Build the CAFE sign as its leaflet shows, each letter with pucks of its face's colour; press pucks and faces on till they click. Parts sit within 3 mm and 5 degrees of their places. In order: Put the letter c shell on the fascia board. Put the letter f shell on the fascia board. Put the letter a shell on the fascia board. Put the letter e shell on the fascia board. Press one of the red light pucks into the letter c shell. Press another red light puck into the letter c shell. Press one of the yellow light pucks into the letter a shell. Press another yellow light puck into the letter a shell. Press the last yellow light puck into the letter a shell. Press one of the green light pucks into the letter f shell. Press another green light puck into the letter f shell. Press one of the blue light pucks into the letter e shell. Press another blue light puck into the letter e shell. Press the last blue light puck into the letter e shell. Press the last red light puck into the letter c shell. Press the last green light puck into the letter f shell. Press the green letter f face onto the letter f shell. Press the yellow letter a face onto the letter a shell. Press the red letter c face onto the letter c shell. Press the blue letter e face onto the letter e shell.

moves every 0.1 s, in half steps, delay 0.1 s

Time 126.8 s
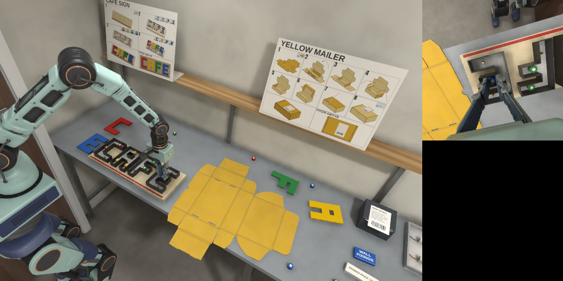C542 R458727449500600500414500551018e412588421

R500522500
R500516500
R500516500
hold
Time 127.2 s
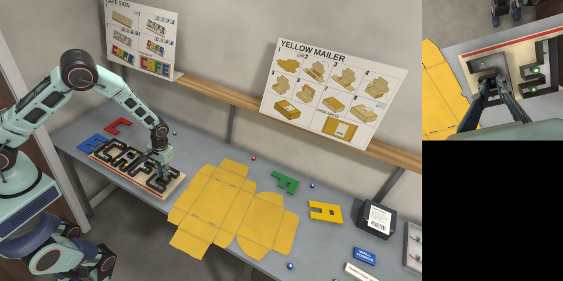C542 R458729449500600500414500551018e413590422

hold
R500508500
R500502500500500500510
R500500500500500500508
hold
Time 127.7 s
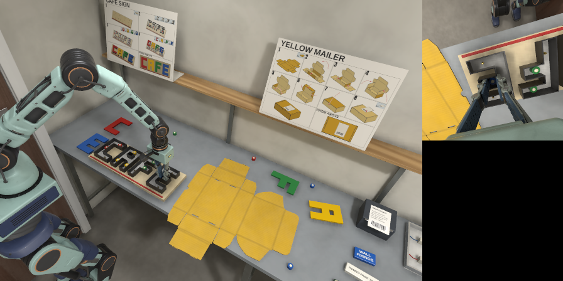C542 R458730449500600500414500551024e412589422

hold
hold
hold
R500490500
R500480500
